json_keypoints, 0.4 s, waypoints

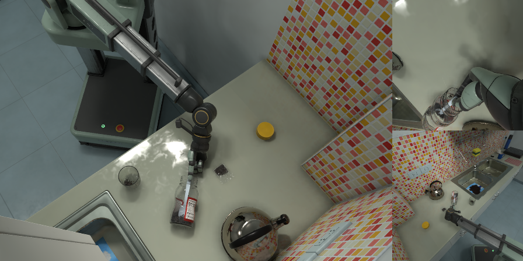R 584 504 898, 99 -6 -10, -10 6 -99, 0, tips 15 39 124, 17 52 126, 6 45 64, -10 42 57. Camera 838 521 2004, -36 -2 -93, -13 99 3
{"arm": {"points": [465.2, 510.5, 910.0, 585.4, 503.0, 908.0, 583.5, 504.2, 888.2], "thumb": [15.2, 39.1, 124.4], "index": [16.8, 51.6, 125.7], "middle": [6.4, 44.6, 63.9], "ring": [-9.8, 42.1, 57.1]}}

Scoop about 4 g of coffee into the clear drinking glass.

{"arm": {"points": [434.1, 511.6, 906.3, 553.8, 504.1, 917.0, 554.0, 505.2, 896.9], "thumb": [16.7, 47.2, 122.0], "index": [18.0, 43.6, 123.4], "ring": [-9.7, 41.4, 57.9]}}
